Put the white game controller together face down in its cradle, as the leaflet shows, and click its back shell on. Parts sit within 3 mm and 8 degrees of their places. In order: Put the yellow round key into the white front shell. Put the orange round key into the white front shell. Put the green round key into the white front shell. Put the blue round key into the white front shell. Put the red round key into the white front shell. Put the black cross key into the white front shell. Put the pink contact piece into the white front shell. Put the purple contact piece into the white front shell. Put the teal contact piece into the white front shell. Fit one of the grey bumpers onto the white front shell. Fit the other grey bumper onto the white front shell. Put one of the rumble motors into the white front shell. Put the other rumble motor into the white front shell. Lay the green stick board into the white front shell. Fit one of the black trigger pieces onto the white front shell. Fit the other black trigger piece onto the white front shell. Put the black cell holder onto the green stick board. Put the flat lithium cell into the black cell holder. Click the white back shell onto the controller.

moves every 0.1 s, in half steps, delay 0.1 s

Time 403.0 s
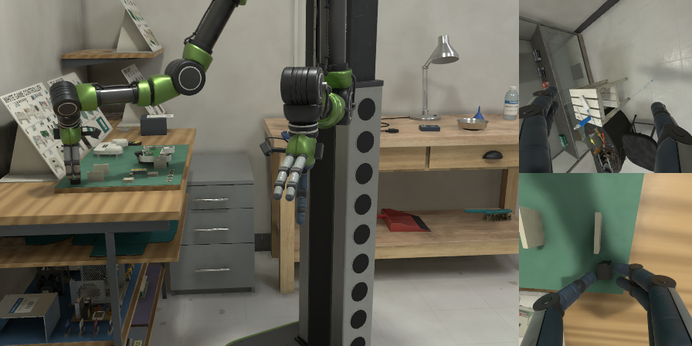C515 R366610654500600501524501403026t500478645i512521646m488522647e447543674 L517590512482581444526559577126t500575645i512426647m488426647e548556610

R502516502
R502510502
hold
hold
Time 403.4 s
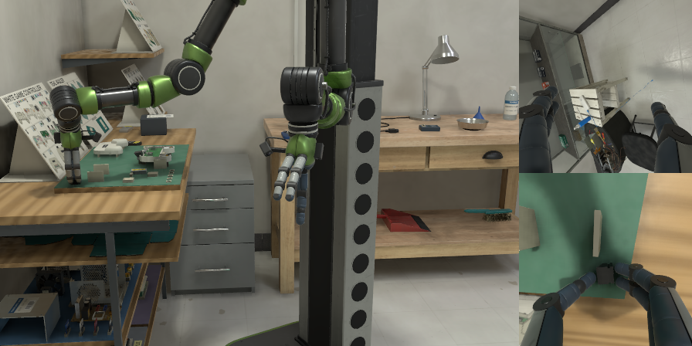C515 R366613654500600501524501403026t500478645i512521646m488522647e447543674 L517590512482581444526559577126t500575645i512426647m488426647e548556610

hold
Rt500503500i500497500m500496500
Rt500504500i500496500m500495500
Rt500504500i500496500m500495500
Rt500499500i500499500m500499500
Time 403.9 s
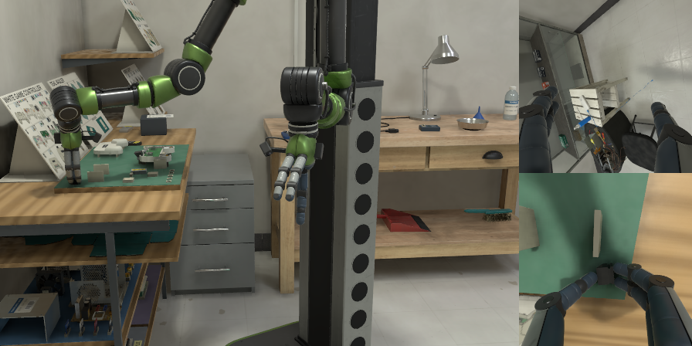C515 R366613654500600501524501403022t500480645i512519646m488519647e447543674 L517590512482581444526559577126t500575645i512426647m488426647e548556610

Rt500502499i500499499m500498499
Rt500504498i500498499m500497498
R502496500498500502500t500505499m500497499
R502486500495500510500
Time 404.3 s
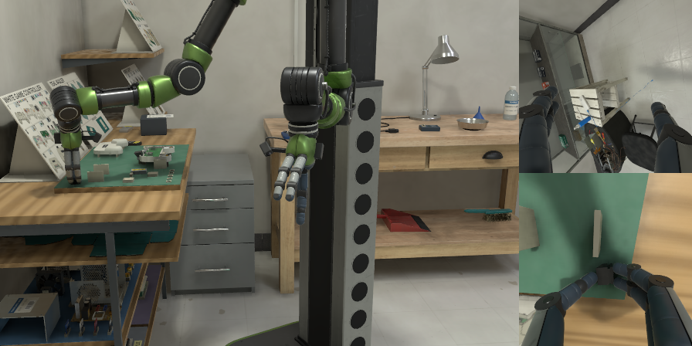C515 R366613654500600501524501403021t500480645i512519646m488518646e447543674 L517590512482581444526559577126t500575645i512426647m488426647e548556610

R504472502493506520500
R506454506486518535500i500497499
R509442511479534549500
R515436517469546560500
